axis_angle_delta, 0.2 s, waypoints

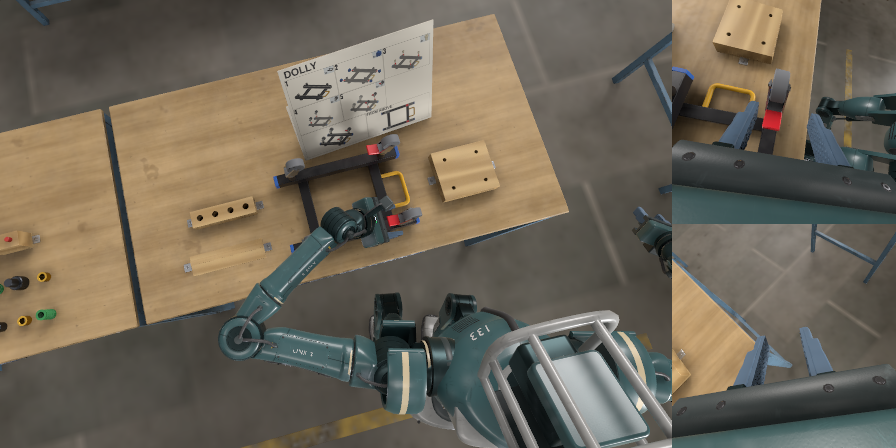R 393 -421 1060, 64 -25 -73, -36 -93 0, 38. L 378 203 1031, 19 -67 -72, -96 -27 0, 60. Base. Camera 196 344 1990, 17 0 -98, 2 -100 0

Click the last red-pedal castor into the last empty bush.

right position: 0.0 0.1 -0.1; rotation: -0.05 0.20 0.98 0.8
left position: -2.7 0.3 4.8; rotation: 0.28 0.92 -0.28 0.8
base: 0.0 0.0 0.0
